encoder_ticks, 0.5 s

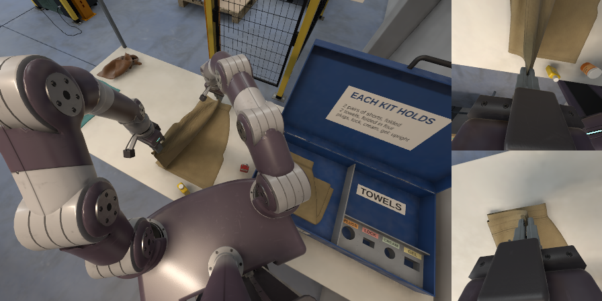R joints -2 66 6 61 -21 39 65, 634 -219 891, 19 -22 -96, -74 -68 1, 7. L joints -12 19 15 118 0 28 -36, 382 117 997, 1 0 -100, -74 -67 0, 5. Torso joints 757. Base. Head -20 64. Camera 1 -22 1612, 41 -15 -90, -34 -94 0
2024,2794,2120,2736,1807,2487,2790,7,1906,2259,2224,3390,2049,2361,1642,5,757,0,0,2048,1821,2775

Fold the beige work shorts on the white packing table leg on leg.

2025,2798,2120,2734,1806,2486,2790,6,1888,2256,2231,3399,2047,2350,1662,0,757,0,0,2048,1823,2775
